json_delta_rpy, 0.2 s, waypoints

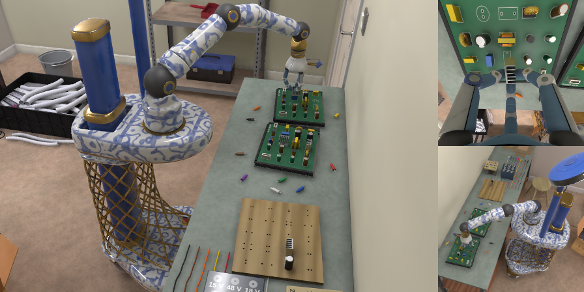R 510 411 112, 2 1 -100, -47 -88 -2, 15, tips 0 -17 146, 14 7 146, -12 6 146. Base. Camera 512 -1126 940, -17 78 -61, 98 22 0

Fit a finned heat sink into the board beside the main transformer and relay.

{"arm": {"position": {"x": 0.9, "y": 10.7, "z": -24.3}, "rotation": {"roll": 0.6, "pitch": -0.4, "yaw": 0.0}, "grip": 0.00, "thumb": {"thumb_x": 0.0, "thumb_y": 9.5, "thumb_z": -4.2}, "index": {"index_x": -9.9, "index_y": -10.1, "index_z": -7.0}, "middle": {"middle_x": 5.1, "middle_y": -3.2, "middle_z": -2.4}}}
